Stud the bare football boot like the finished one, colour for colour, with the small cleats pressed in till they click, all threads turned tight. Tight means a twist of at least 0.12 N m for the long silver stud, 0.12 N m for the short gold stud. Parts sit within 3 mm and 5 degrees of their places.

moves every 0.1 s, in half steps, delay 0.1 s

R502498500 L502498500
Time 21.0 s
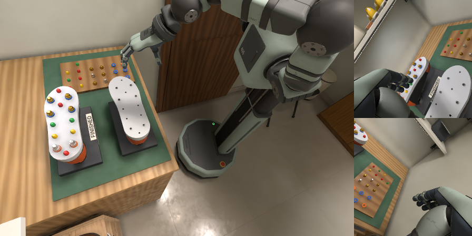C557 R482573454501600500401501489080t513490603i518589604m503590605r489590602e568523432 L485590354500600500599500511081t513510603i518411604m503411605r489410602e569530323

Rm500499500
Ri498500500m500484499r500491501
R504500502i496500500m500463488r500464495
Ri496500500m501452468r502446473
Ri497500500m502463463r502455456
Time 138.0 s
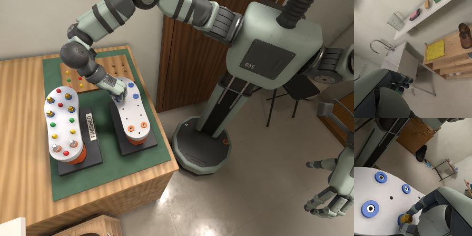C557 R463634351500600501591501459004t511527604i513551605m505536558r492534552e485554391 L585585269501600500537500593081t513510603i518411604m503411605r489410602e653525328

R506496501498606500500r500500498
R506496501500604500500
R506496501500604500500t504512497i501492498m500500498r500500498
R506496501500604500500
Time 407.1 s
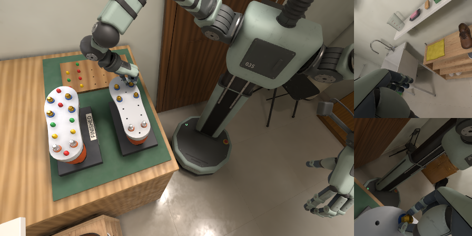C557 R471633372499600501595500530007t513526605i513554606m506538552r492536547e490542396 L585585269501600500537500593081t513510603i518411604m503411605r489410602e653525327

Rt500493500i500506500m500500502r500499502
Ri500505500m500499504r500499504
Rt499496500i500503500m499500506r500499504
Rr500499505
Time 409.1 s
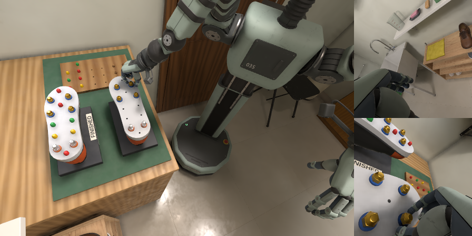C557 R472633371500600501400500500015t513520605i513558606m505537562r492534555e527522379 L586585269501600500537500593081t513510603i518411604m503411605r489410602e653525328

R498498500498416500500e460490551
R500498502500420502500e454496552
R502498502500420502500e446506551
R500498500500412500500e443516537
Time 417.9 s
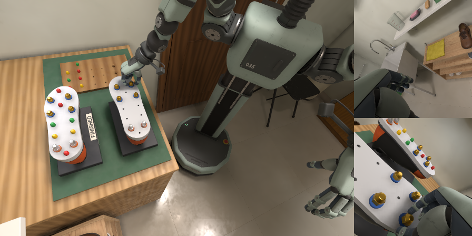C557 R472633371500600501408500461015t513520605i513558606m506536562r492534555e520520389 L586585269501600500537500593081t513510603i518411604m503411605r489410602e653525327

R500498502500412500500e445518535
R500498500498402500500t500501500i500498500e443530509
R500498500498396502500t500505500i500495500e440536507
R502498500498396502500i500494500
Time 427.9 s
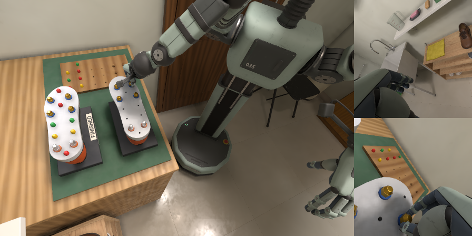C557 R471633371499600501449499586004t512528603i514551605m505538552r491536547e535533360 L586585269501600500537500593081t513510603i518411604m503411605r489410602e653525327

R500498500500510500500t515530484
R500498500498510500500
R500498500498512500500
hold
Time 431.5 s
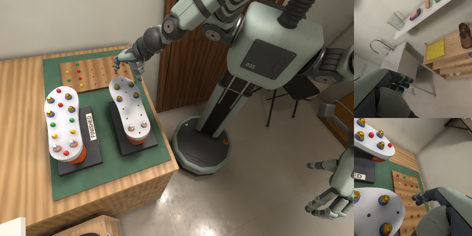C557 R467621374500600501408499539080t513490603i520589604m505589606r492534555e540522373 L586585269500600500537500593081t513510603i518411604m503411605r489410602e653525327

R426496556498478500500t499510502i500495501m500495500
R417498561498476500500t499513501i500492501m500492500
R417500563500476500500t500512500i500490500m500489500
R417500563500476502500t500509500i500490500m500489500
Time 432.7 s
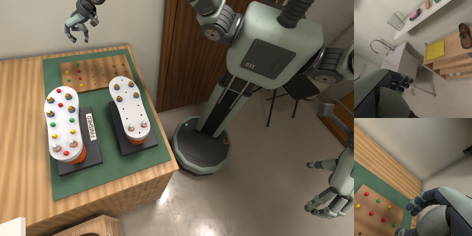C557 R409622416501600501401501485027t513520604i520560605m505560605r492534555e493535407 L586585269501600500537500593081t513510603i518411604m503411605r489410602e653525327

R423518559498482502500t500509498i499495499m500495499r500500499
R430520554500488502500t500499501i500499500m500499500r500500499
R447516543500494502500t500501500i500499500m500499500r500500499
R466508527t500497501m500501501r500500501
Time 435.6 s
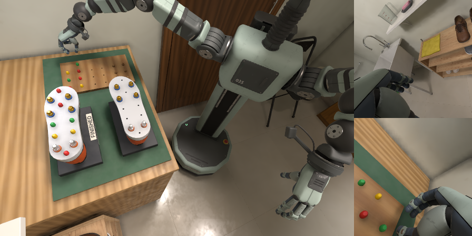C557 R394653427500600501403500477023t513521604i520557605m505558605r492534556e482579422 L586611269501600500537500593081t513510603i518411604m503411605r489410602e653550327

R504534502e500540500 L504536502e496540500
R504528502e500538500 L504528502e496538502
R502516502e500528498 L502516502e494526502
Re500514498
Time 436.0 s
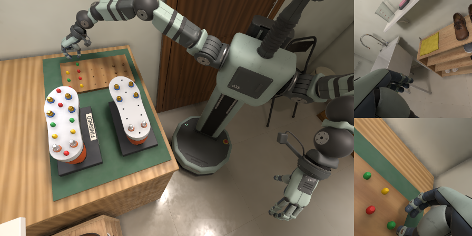C557 R394660427500600501403500477023t513521604i520557605m505558605r492534556e482586422 L586618269501600500537500593081t513510603i518411604m503411605r489410602e653558327

hold
hold
hold
hold
R502508502
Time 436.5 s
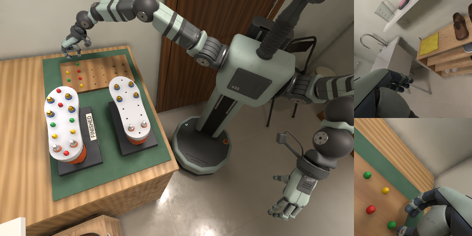C557 R394660427500600501403500477023t513521604i520557605m505558605r492534556e482586422 L586618269501600500537500593081t513510603i518411604m503411605r489410602e653558328

R502518502
R502522502
R502520502500500502500
R502514502
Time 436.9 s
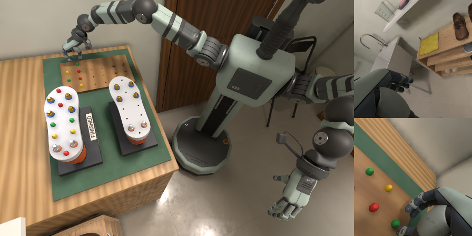C557 R393664427499600501403500477023t513521604i520557605m505558605r492534556e481589422 L586618269501600500537500593081t513510603i518411604m503411605r489410602e653558328

R502508502
hold
R504500500
hold
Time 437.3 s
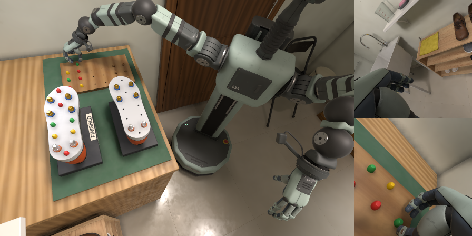C557 R393666427499600501403499477023t513521604i520557605m505558605r492534556e481590422 L586618269501600500537500593081t513510603i518411604m503411605r489410602e653558328

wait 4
R504496502
hold
hold
hold
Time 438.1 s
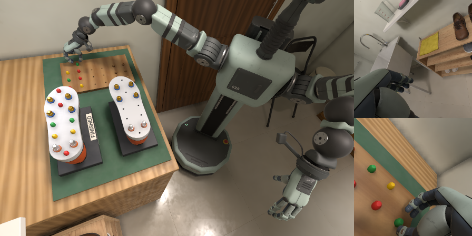C557 R394665427499600501403499477023t513521604i520557605m505558605r492534556e481589422 L586618269501600500537500593081t513510603i518411604m503411605r489410602e653558328

R502508502
R502516504
R502516504
R502512502
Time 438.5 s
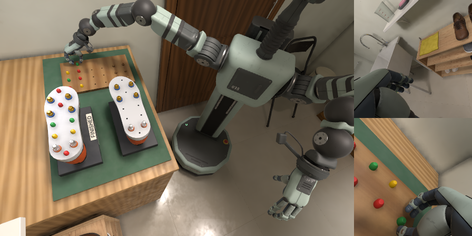C557 R394668428499600501403500477023t513521604i520557605m505558605r492534556e480591423 L586618269501600500537500593081t513510603i518411604m503411605r489410602e653558327

R502508502
R502506500
hold
hold
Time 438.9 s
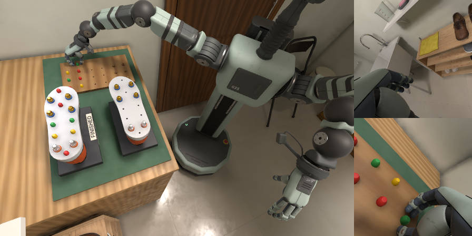C557 R393670428499600501403499477023t513521604i520557605m505558605r492534556e480592423 L586618269501600500537500593081t513510603i518411604m503411605r489410602e653558328

Rt500501500i500499500m500498500
Rt500504500i500495500m500495500
hold
Rt500504500i500495500m500495500
Rt500504500i500495500m500495500
Rt500504500i500495500m500495500
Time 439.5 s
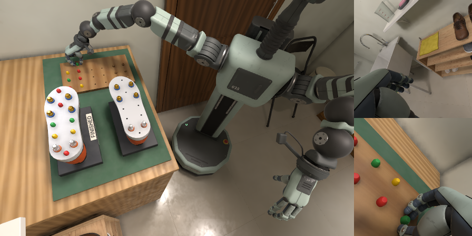C557 R394670428499600501403500477014t513524605i520551605m505552605r492534556e480592423 L586618269501600500537500593081t513510603i518411604m503411605r489410602e653558327

Rt500505500i500495500m500495500
Rt500505500i500495500m500494500
Rt500506500i500499500m500494500
Rt500504499i500498499m500498499
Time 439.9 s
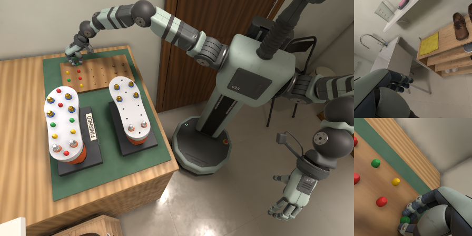C557 R393670428499600501403499477008t512526605i520547606m505547606r492534556e480592423 L586618269501600500537500593081t513510603i518411604m503411605r489410602e653558327

Rt501508497i499497498m500498497r500500498
hold
Rt501507498r500500497
Rm499497499
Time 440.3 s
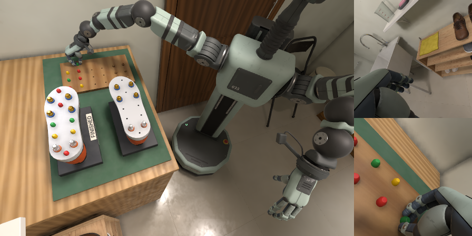C557 R393670428499600501403499477008t513527604i520547605m506547605r492534554e480592423 L586618269501600500537500593081t513510603i518411604m503411605r489410602e653558327

hold
R502498502r500500498
R502490502
R502482502
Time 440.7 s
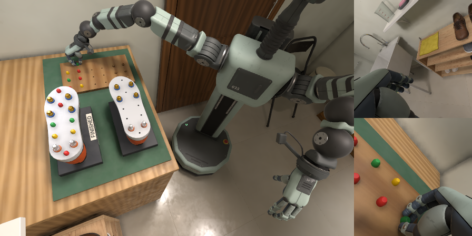C557 R393670428499600501403500477007t513527605i520548605m505547605r492534552e480592423 L586618269501600500537500593081t513510603i518411604m503411605r489410602e653558327

R504470500500498500500r500501498
R508462497500496500500
R519456486500494500500
R530450469500492500500
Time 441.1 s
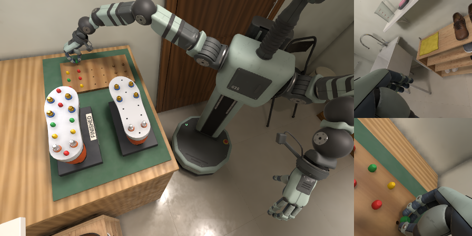C557 R395662426499600501403500474007t513527605i520548605m505547605r492535550e482587422 L586618269501600500537500593081t513510603i518411604m503411605r489410602e653558327

R546452450500490500500
R561456435500488500500
R566460430500486500500 L504500500
R566462428500486500500
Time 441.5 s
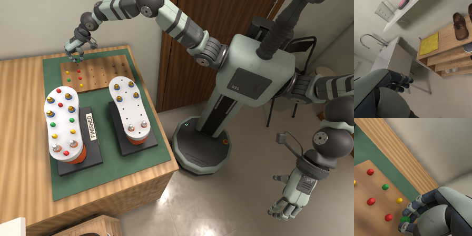C557 R405654415499600501406499467007t513527605i520548605m505547605r492535549e490572412 L586618269501600500537500593081t513510603i518411604m503411605r489410602e653558327

R566462428500488500500
R566460430500488500500
R565452432500488498500
R559442437500488498500
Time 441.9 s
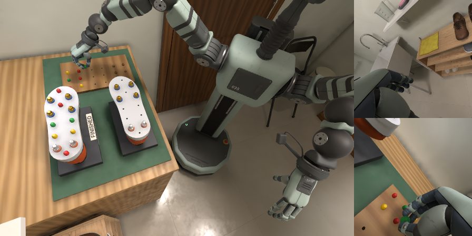C557 R419646399499600501409499458007t513527605i520548605m505547605r492535549e501561401 L586618269501600500537500593081t513510603i518411604m503411605r489410602e653558327

R554432445500486500500t500506498e557466461
R548422450500486500500e555470463
R548422450500488498500e558472475
R550428448500488500500
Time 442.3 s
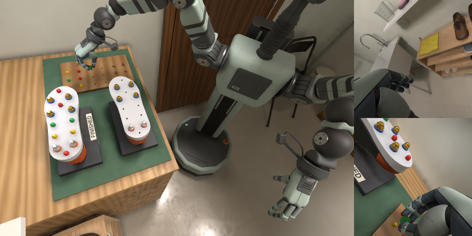C557 R431628384499600501414500449007t512527604i520548605m505547605r492535549e515553394 L586618269501600500537500593081t513510603i518411604m503411605r489410602e653558328

R557448441500488500500
R567468432500488500500
R570486424498488500500
R570494424500488500500
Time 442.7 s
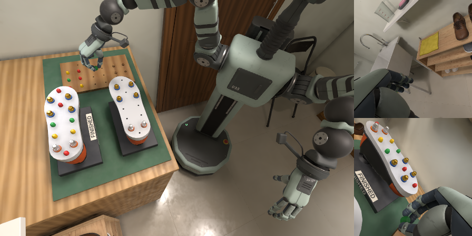C557 R443621371499600501419500442007t512527604i520548605m505547605r492535549e529550388 L586618269501600500537500593081t513510603i518411604m503411605r489410602e652558328

R570498424500486498500
R568500424500486498500
R568500426500488500500
R568504428500488500500
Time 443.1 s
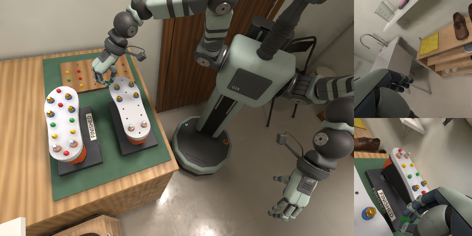C557 R458621354499600501425500434007t512527604i520548605m505547605r492535549e541550382 L586618269501600500537500593081t513510603i518411604m503411605r489410602e653558328

R557516439498488500500e535512467
R541530456498488500500
R520536478500490500500
R505530494500492500500
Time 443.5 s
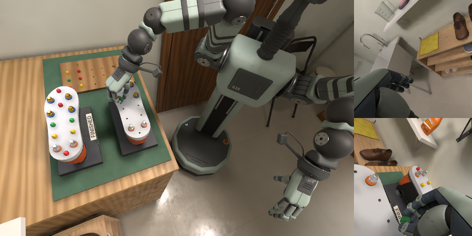C557 R469627341499600501432500427007t512527604i520548605m505547605r492535549e546552376 L586618269501600500537500593081t513510603i518411604m503411605r489410602e653558328

R502524502
R502516504500498500500
R500506502500498500500
hold
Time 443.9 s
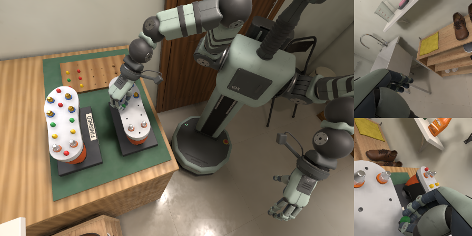C557 R469631341499600501433500425007t512527604i520548605m505547605r492535549e544553375 L586618269501600500537500593081t513510603i518411604m503411605r489410602e653558328

hold
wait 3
R500500504
hold
hold
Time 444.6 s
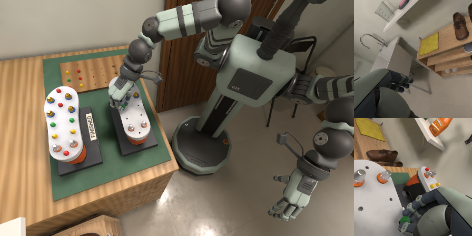C557 R469631341499600501434500425007t512527604i520548605m505547605r492535549e544553375 L586618269501600500537500593081t513510603i518411604m503411605r489410602e653558328

hold
R500502500
R498504500498500500500
R500506502
R502506502
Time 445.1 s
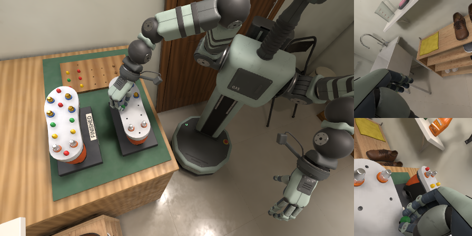C557 R468632341499600500434500425007t512527604i520548605m505547605r492535549e543553375 L586618269501600500537500593081t513510603i518411604m503411605r489410602e653558328

R502506502
R500506502
hold
R502500502
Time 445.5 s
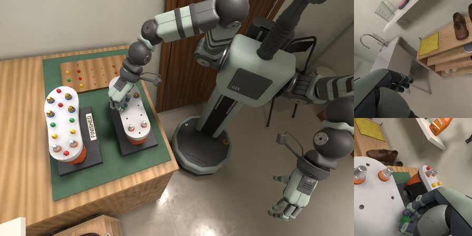C557 R468634341499600500434500425007t512527604i520547605m505547605r492535549e542553374 L586618269501600500537500593081t513510603i518411604m503411605r489410602e653558328

hold
hold
R502500502t499504499m500498499
R500502502t500501500i500499500m500499500
